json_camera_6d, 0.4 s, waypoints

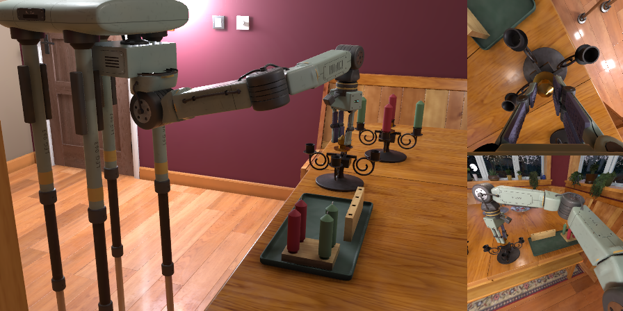R 336 -55 1488, 0 95 30, -57 -25 79, 28. Base. Camera 1324, 0 -95 -30
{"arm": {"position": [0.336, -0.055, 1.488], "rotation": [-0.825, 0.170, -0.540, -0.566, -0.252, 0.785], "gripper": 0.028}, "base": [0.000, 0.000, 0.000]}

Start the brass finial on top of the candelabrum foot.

{"arm": {"position": [0.336, -0.048, 1.490], "rotation": [-0.825, 0.170, -0.540, -0.566, -0.252, 0.785], "gripper": 0.019}, "base": [0.000, 0.000, 0.000]}
